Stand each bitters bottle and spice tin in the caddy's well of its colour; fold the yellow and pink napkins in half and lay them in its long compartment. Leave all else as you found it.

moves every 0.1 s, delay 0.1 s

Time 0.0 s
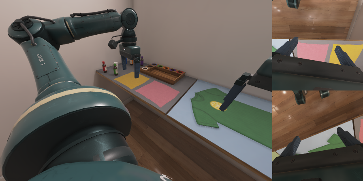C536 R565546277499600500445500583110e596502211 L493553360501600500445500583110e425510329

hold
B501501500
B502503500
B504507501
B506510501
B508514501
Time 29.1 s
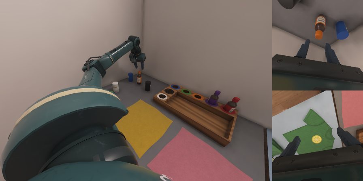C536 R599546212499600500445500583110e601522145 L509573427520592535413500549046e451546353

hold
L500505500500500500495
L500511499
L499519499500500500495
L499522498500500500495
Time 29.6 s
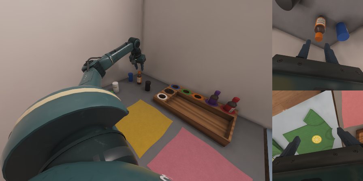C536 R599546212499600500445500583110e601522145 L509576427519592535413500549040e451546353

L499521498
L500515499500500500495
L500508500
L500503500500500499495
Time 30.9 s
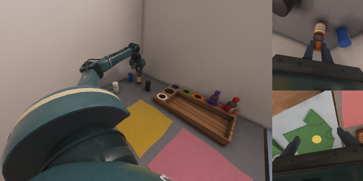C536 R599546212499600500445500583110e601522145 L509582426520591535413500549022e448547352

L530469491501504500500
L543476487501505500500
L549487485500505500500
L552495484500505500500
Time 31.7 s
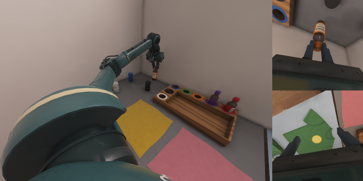C536 R599546212499600500445500583110e601522145 L542569416524591533419500559022e472545356

L551497481500506499500
L550497477500506500500
L548498472500505500500
L545498468500505500500
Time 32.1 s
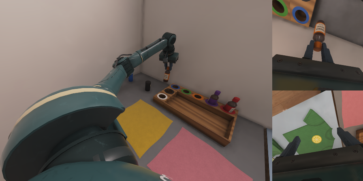C536 R599546212499600500445500583110e601522145 L564568408527591531425500566022e488543355

L541497464500506500500
L538497460500506500500
L536497458500506500500e520498492
L535497458500506500500e521497491
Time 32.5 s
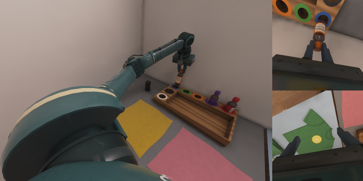C536 R599546212499600500445500583110e601522145 L581567393529591529430500571022e499543352

L535497458500506500500e523498489
L535500457500506500500e524500488
L533503460500505500500e524501487
L524508470e516501491
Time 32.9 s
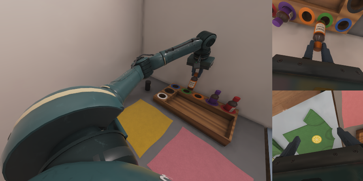C536 R599545212499600500445500583110e601522145 L596566376531591526436500577022e509541347

L515512481500502500500e509506494
L507508492e502503498
Le501503499
hold
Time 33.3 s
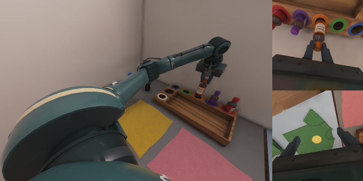C536 R599546212499600500445500583110e601522145 L603570366532591525439500579022e514543344

hold
L500504500
L500508499
L500511499
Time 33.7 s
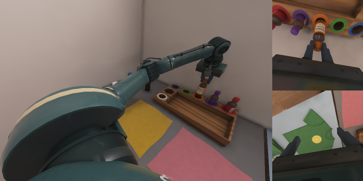C536 R599546212499600500445500583110e601522145 L604571366532591525439500579022e514544344

L500512500
L500515500
L500518500
L500518500
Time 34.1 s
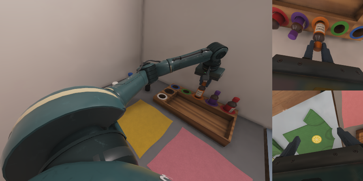C536 R599546212499600500445500583110e601522145 L604576366532591525439500579022e514547345

L500515500
L500509500
hold
hold
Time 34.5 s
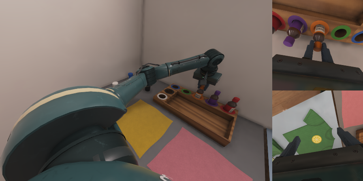C536 R599546212499600500445500583110e601522145 L604582366533591525439500579022e513550345

hold
L500502500500500501524
L500499500
L499488499
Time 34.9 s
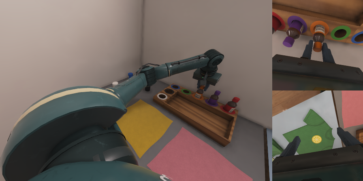C536 R599546212499600500445500583110e601522145 L604582366532591525439500579032e513550345

L494477499
L479471498500499499500e483486511
L463472497500497500500e469491516
L450480497500496500500e458498519
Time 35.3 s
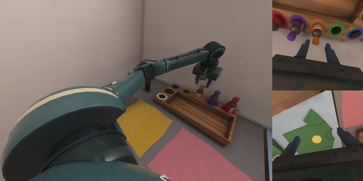C536 R599546212499600500445500583110e601522145 L598573366532591526438500579046e510546347

L444492496500495500500e452503518
L441500496500495501500
L440502495499495501500
L440503495499495501500
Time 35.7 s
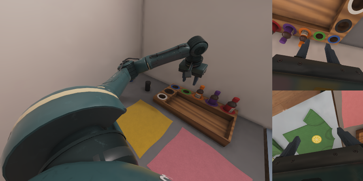C536 R599546212499600500445500583110e601522145 L575569364531591528433500574046e491547354

L441503495500495501500
L440503495500495501500
L440502495500495500500
L440502494499495500500
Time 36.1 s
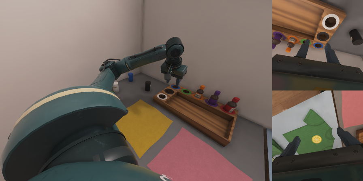C536 R599546212499600500445500583110e601522145 L551570362529591530428500570046e469548356

L441503494499495501500
L441503495500495501500
L440503495500495501500
L441502494499495501500
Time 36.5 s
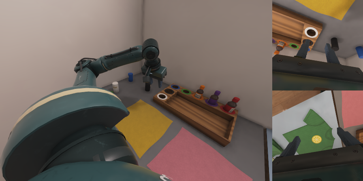C536 R599546212499600500445500583110e601522145 L527571360527591532423500564046e444545350

L442502494499495500500e441484458
L442502495500495500500e443489451
L442502495500495500500
L442502495499495501500
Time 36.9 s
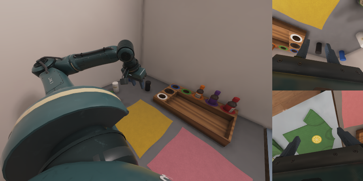C536 R599546212499600500445500583110e601522145 L502572358525591533419500559046e418538333

L441502494499495501500
L442502495500495500500
L445502495500495500500e475507437
L456501496e485509452
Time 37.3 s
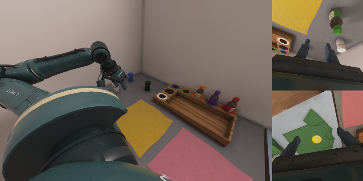C536 R599546212499600500445500583110e601522145 L478572356522591535415500553046e401537307

L469501497500498501500e491509467
L483501499500498501500
hold
hold
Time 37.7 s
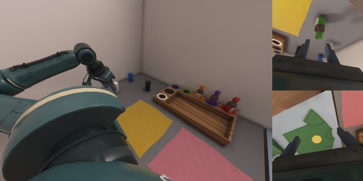C536 R599546212499600500445500583110e601522145 L467573355521591535414500550046e397540292

L500500500500500500500
hold
hold
L500505500500500500495
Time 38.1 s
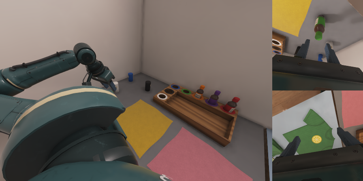C536 R599546212499600500445500583110e601522145 L467573355521591535414500550046e397540291

L500511500
L500518500500500500495
L500521499500500500495
L500519499500500500495
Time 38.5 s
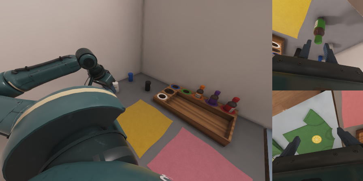C536 R599546212499600500445500583110e601522145 L467578355521591535414500550036e397541290

L500514499500500500495
L500508500500500500495
L500503500500500500495
L500500500500500500495
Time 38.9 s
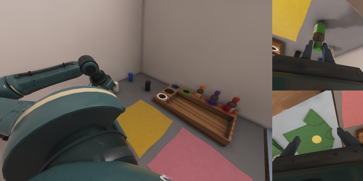C536 R599546212499600500445500583110e601522145 L467584354521591535414500550026e396541289

L500500500500500500495
L500500500500500500495
hold
L500498500500500500495
L500496500500500500504
L501488501
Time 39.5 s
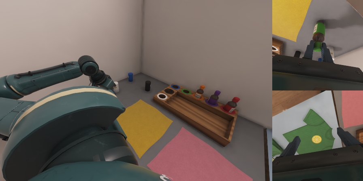C536 R599546212499600500445500583110e601522145 L467583354521591535414500550022e396541289

L505479501e501500510
L517471503500501500500
L530469507500502500500
L543477510500504500500
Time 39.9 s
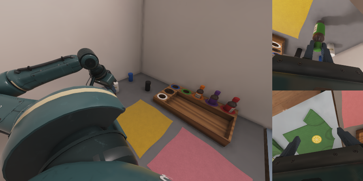C536 R599546212499600500445500583110e601522145 L470576355521591535414500551022e397540294

L550488511500504500500
L553494512501504500500e531497562
L553497512501504500500e537504560
L554497512500504499500
